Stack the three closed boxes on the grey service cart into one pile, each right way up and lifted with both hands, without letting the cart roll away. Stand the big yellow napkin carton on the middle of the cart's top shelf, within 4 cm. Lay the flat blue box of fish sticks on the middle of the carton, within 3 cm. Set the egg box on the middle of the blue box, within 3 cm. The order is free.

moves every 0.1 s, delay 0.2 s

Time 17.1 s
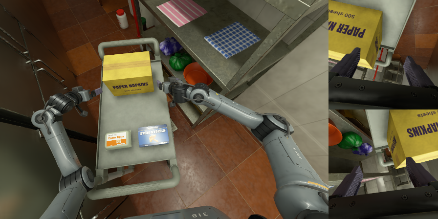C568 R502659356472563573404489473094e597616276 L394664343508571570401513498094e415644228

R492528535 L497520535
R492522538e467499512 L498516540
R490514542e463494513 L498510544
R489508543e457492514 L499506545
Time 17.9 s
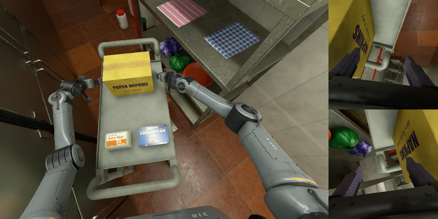C568 R497678389472561574404490473094e569614285 L387678373508570571401513499094e409626251

R486501506 L512501511
R487500501 L513500506
R490499499 L513499503
R489497498500499501500 L514497503
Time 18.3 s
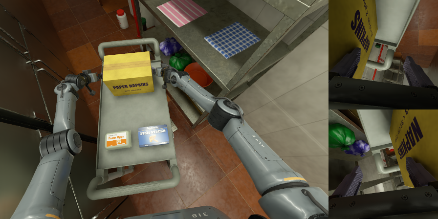C568 R491678396472561574404490473093e553610286 L389679382507570571401512498093e411616261

R488490497 L513491502
R488483497 L513483503
R487475498 L511476505
R486473499 L509474505
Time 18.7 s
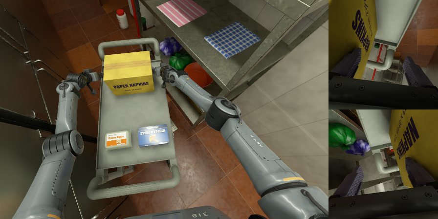C568 R491678397474562574404491474091e552609287 L391678382506570571401511497091e412618260

R486478498 L509479504
R487485498 L510486504
R487490498
L510494504
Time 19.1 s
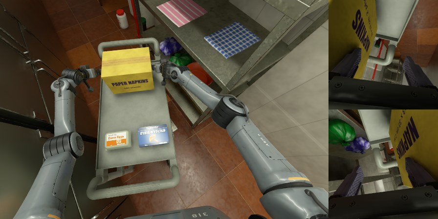C568 R491670397474562574404490474091e558608288 L391670382506571571401511497091e412620259

hold
hold
R487495493 L511496499
R488496487 L511496493
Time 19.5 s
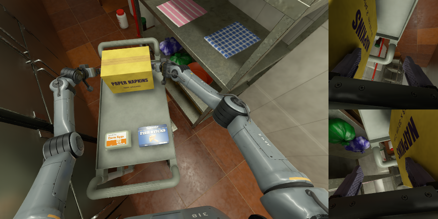C568 R491669397474562574404491474091e558608288 L391669382506571571401511497091e411620259

R489497476e521507497 L513498482
R490498467 L513499473
R491499458 L514500465
R491499452 L515500459
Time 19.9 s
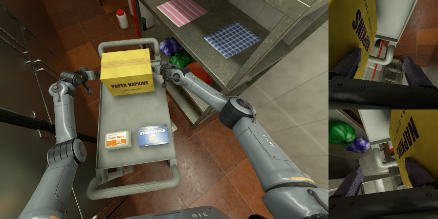C568 R492669390474562574404491474090e564610288 L391669375505571571401511497090e412625254

R492499450e529511488 L515500457
R492499450e526508489 L515501456
R492499451 L515501457
R492500452 L514501458
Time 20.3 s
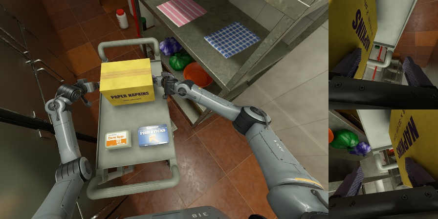C568 R494670371474562574404490474090e580616283 L393670356506571571401511497090e413638237

R492502457 L514504463
R491505464 L513507470
R490507475e503502497 L512509481
R490509484e498501500 L511510491
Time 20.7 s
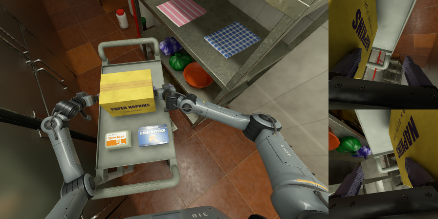C568 R495673353473562574404490474090e590619277 L395673338506571571401511497090e417646221

R489507492 L511509498
R489505495 L510507501
R491503496 L509504502
R493502497 L506503502e505502502
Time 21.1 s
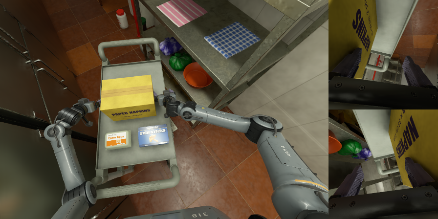C568 R496678348474561574404490474090e592620276 L396678333506570571401511497090e418649214

R498502497 L502503501
R504501498 L497502500
R509500498 L492501499
R512499500 L488499498
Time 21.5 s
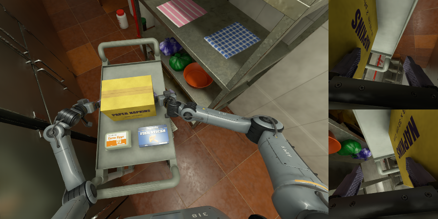C568 R496678348472561574404489473094e593620275 L395678333508570571401512499094e419649214

R509499501 L490499498
R506500501 L493499499
R503500500
hold
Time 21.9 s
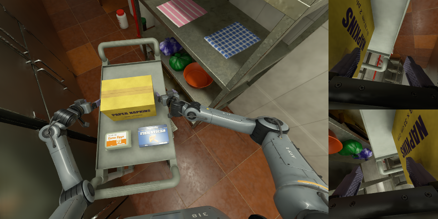C568 R500678348472561574404489473094e596619274 L391678332508570571401513499094e416648215

L500500500
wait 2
R500497500e500494502 L500497500e501496500
R500491500e500488502 L500491500e501491500
R501484501e500484501 L500485500e500485500
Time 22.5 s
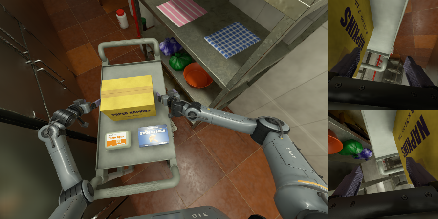C568 R501678348472561574404489473094e597619274 L390678332508570571401513498094e416648215

R500480500e500481500 L500480500e500481500
R500476500e501479500 L500476500e499479501
R500475500e501479500 L500475500e499479501
R500478500e500480500 L500477500e500480501
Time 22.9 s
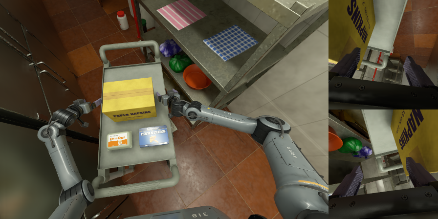C568 R501677348472561574404489473094e597619274 L390677332508570571401513498094e416649215

R500480500e500480500 L500480500e500480500
R500480500e500480500 L500481500e500480500
R500479500e500480500 L500480500e500480500
R500481500e500481500 L500481500e500480500
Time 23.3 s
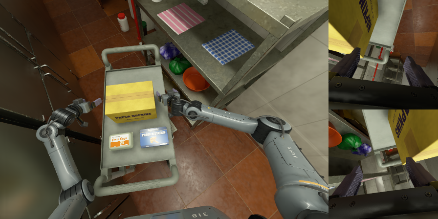C568 R501676348472561574404489473094e597619274 L390676332508570571401512499094e416649215

R500482500e500481500 L500481500e500480500
R500481500e500480500 L500481500e500480500
R500480500e500480500 L500481500e500480500
R500480500e500480500 L500480500e500480500
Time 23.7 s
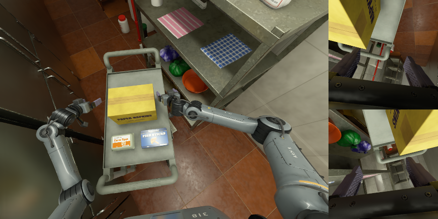C568 R501676348472561574404489473094e597619274 L390676332508570571401513498094e416649215

R500481500e500480500 L500480500e500480500
R500481500e500480500 L500480500e500480500
R500480500e500480500 L500481500e500480500
R500483500e499480500 L500483500e501480499
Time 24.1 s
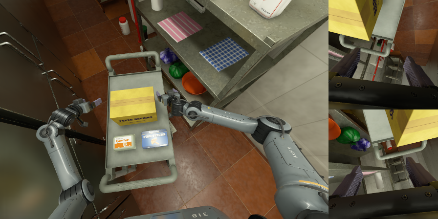C568 R501676348472561574404489473094e597619274 L390676332508570571401513498094e416649215

R500488500e498483500 L500488500e501482498
R500494500e499491500 L500494500e500490499
hold
R500500500 L500500500
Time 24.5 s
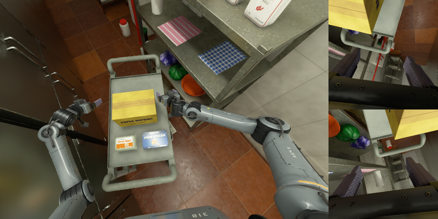C568 R501678348472561574404489473094e597619274 L390678332508570571401513499094e416648215

R500499500 L500499500
hold
hold
B498495507
B495485522
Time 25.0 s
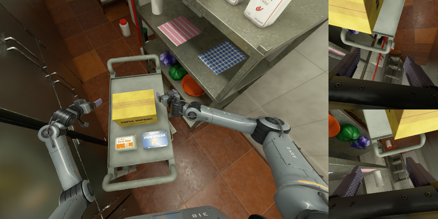C568 R501678348472561574404489473094e597618274 L390678332508570571401513498094e416648215

B490472539
B487462552
B486457559
B486458559
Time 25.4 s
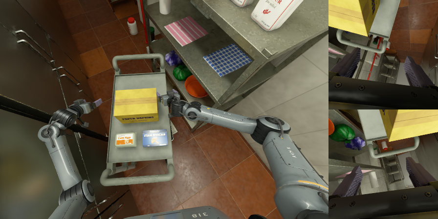C568 R501678348472561574404489473094e596618273 L390678333508570571401512499094e414648218

B488463552
B491473538
B495486520
hold
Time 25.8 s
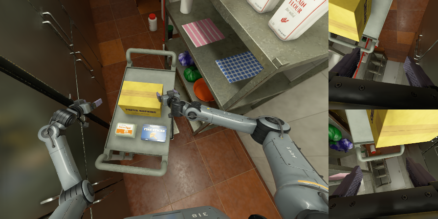C568 R501678348472561574404489473094e596618273 L390678332508570571401513498094e415648217

hold
hold
hold
hold
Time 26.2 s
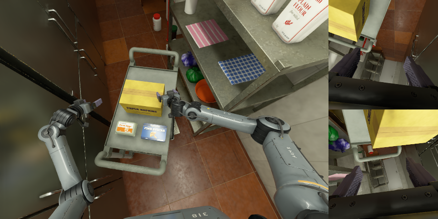C568 R501678348472561574404489473094e597618274 L390678332508570571401512499094e416648215

R500500499500500500460 L501500500500500500460
R500502495499501500460 L504502497499500500460
R501505490498501500460 L508505493498501500460
R502510481496502499500 L516510486496502501460
R503514471494504498460 L524514480495502502460
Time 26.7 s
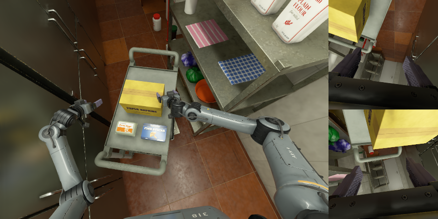C568 R501679347472562574404489474094e597619274 L392679331508570571401513498083e416648215

R503518462493505498460 L530519474493503502460
R503521458492506499460e501512488 L534521471492504501460
R503523457491506499460e500512488 L536522471491504501466
R504524458491506498460 L537524472491504502500
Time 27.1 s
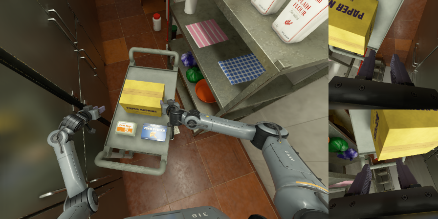C568 R502685333478569569403489480054e598623270 L403686322509577564401510502028e421650208

R504526461492506498460 L536526475492503502500
R503529463492506498473 L535529477492503502500
R503532467492506498500 L534532481492503502500
R504535471492505498500 L534534483492504502500
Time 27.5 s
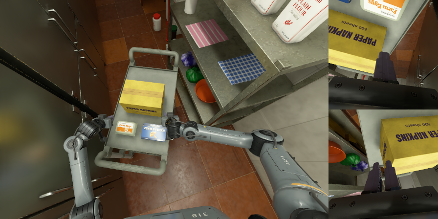C568 R504696315486578561401489491006e597629264 L419697310510584553400508506000e426652199

R505536472492505498500 L534536484492504501500
R505536472492506499500e492513485 L533536485492503501500
R505536472492506499500e492513485 L533536485493503502500
R504535473492505498500e491513483 L533535486493503502500
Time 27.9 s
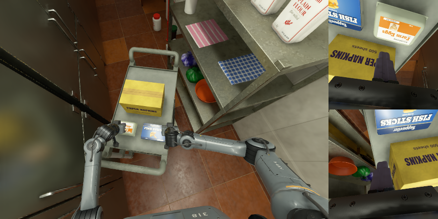C568 R506712302493585552400492501000e594636257 L434712303510591541401507510000e428652193

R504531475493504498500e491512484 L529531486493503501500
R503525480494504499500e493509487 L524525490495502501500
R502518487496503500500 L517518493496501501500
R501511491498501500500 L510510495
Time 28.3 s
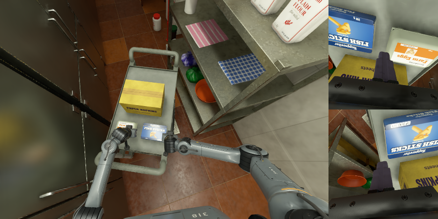C568 R508726290499591542401495509000e590641250 L447727297509595531401505514000e428652194

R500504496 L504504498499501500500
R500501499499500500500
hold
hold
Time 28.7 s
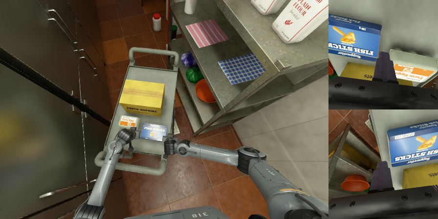C568 R508731287500592540401495511000e589643247 L451731295509596528401505515000e428653195

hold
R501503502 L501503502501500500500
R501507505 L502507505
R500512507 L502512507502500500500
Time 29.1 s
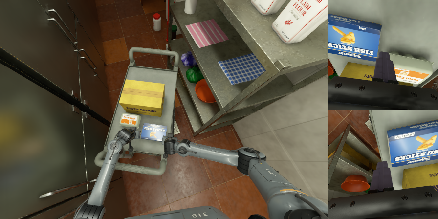C568 R508731287500592539401495511000e589643247 L451731295509596528401505515000e429653195

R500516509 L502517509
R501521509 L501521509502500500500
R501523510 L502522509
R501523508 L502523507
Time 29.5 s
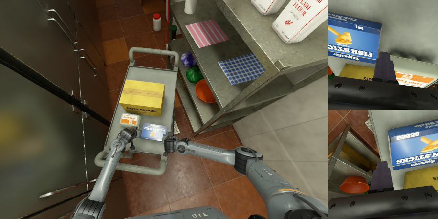C568 R508737290500592539401495511000e586643247 L452737298509595530401505515000e428653199

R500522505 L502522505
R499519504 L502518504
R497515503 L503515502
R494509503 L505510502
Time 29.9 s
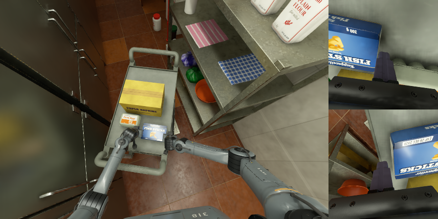C568 R508747294500592539401495511000e580645248 L453747301509595531401505515000e430653206

R493505502 L507506500
R492502502 L507502500
R494500501 L507500499500500499500
R493496501e496498504 L507497498500500499500
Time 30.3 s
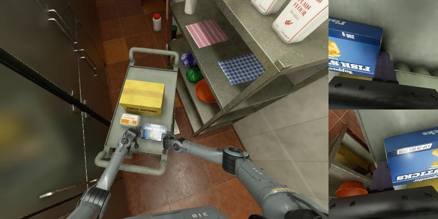C568 R506751295500592539401495511000e575646248 L455751302509595531401504515000e432652209

R493491501e501498505 L507492498
R493481501 L506483500
R493473500 L506474500
R494465501 L505466500
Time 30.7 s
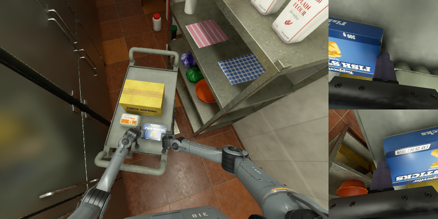C568 R506749295501592539401497512000e574645249 L455749301508595532401504514000e432652208

R493458502 L505460501
R492454505 L503455504
R490451509 L501452508
R488450512e503500498 L499452511
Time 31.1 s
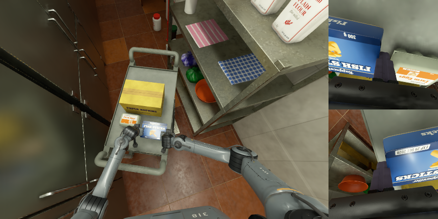C568 R505734295502592539401497512000e581644249 L455733302508595531401504514000e430653203

R486451515 L497452514
R485450517 L496452516
R485451517 L496453516
R487456515 L497458514
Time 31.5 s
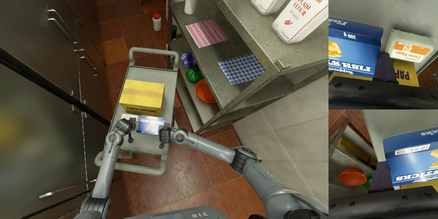C568 R502713301502592539401497512000e584644247 L452713307508595531401504514000e433653202

R488463513 L498464512
R490473509 L500475508
R492483505 L502484505
R494491502 L503492502
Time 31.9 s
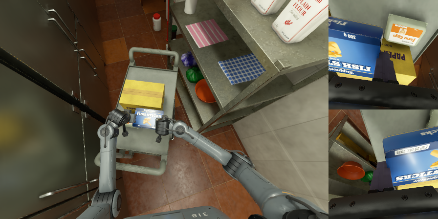C568 R499696307501592539401496512000e577647243 L449696313508595531401504514000e443653208

L504497501
hold
hold
R494497505 L503499505
R492497512 L502499511
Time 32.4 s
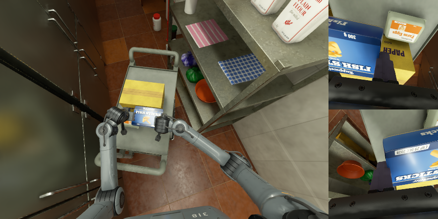C568 R498694308501592539401496512000e575648242 L449694314508595531401504514000e446653210

R489497522 L499498522
R487498530 L496499530
R484498539 L494499539
R483498545 L493499544
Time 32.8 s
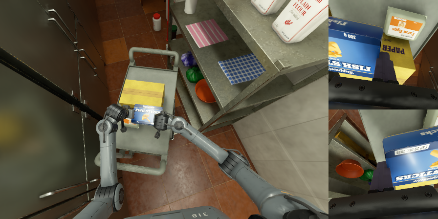C568 R497694313502592539401497512000e572647245 L447694319508595531401504514000e445652215

R483497547 L492499546
R483497547 L492499546
R482497546e475476533 L492499546
R482497546 L492499546
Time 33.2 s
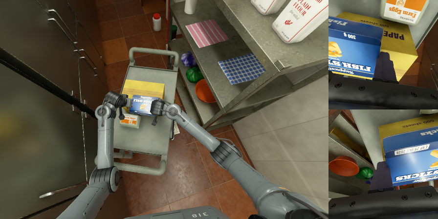C568 R492694331501592539401497512000e562642256 L443694337508595531401504514000e439647232

R484499543 L494501542
R485503536 L495504536
R487507526 L498509525
R490509517 L500511516
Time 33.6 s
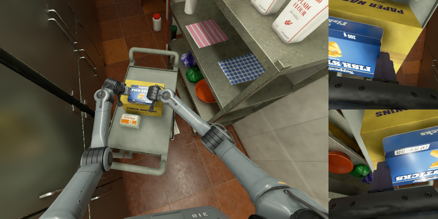C568 R487695350501592538401497512000e551631269 L437695357508595531401504514000e434635251

R493510508 L503512507500500499500
R494508503 L504511502
R495505501 L505507500
R494502500 L505503500
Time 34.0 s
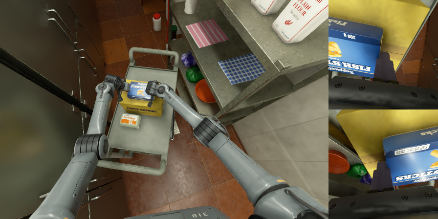C568 R485700358501592538401496512000e543624274 L435699364508595531401504514000e432626260

hold
hold
R497500500 L504501500
R499500499 L502501501
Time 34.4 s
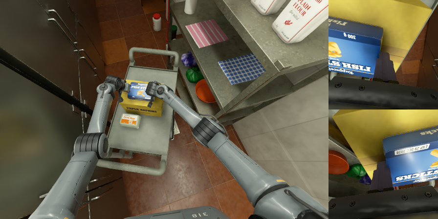C568 R485701358501592539401496512000e542623274 L435701364508595531401504513000e432625261

R503500499501499501500 L497501501
R507499497 L493500500
R511497494 L488497496
R512494490 L486493492
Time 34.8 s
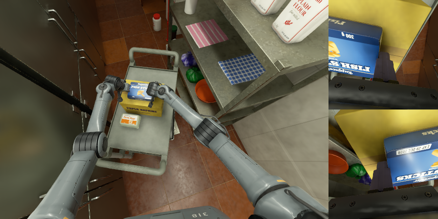C568 R486701358500592539401495511000e544625274 L434702365509595531401505514000e432624262

R508492480 L487492483
R504492471 L489492474
R500493463 L492494464
R497494458 L492494458
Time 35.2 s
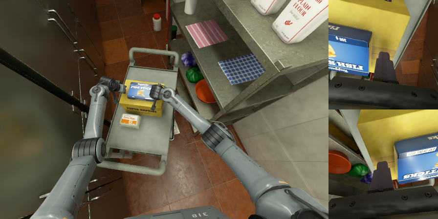C568 R490698351500592540401495511000e552631269 L429698359509594531401505514000e429629257

R495497454 L493497453
R494499453 L493499452
R494500458 L495500457
R495500465 L495500464
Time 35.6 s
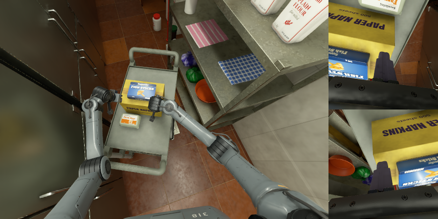C568 R488696332500592540401495511000e560640259 L425696341509594532401505514000e431642239

R497499476 L497500476
R498500486 L498500485
R499500494 L499500494
hold
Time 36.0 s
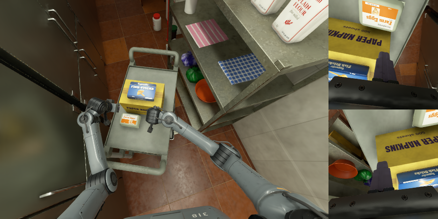C568 R487696319500592540401495511000e564644252 L423696327509594532401505514000e437649227

L500500500
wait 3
B503501504
B509505518
B517509536
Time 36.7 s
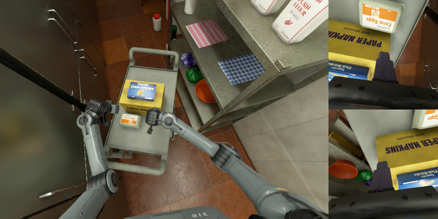C568 R486696318500592539401495511000e564645251 L423696326509595531401505514000e438649225

B524512550
B528514558
B528515558
B525513550
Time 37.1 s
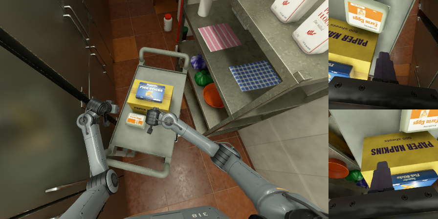C568 R486696318500592540401495511000e564645251 L423696326509595531401505514000e438649225

B518509536
B508504518
hold
hold
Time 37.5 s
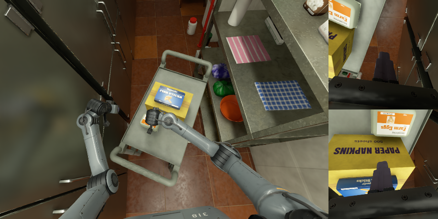C568 R486696318500592540401495511000e564645251 L423696326509594532401505514000e439649225

hold
hold
hold
hold
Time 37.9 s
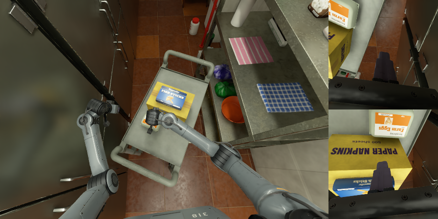C568 R486696318500592539401495511000e564645251 L423696326509595531401505514000e438649225

R501504498500501500500 L503504500501501500500
R503509496500502500500 L507509500502502499500
R506518492500504500500 L513518498504504499500
R507526489500506500500 L519525498506506499500
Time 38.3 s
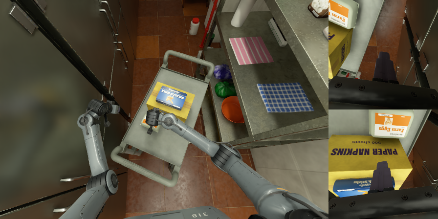C568 R487697317500592539401495512000e564645251 L424697326510594532401505515000e438649225

R510533485500507500500 L525533498508508498500
R511537484500508500500 L528537499509509497500
R512540483500509500500 L530539498510509497500
R511539483501509500500 L530538498510509497500
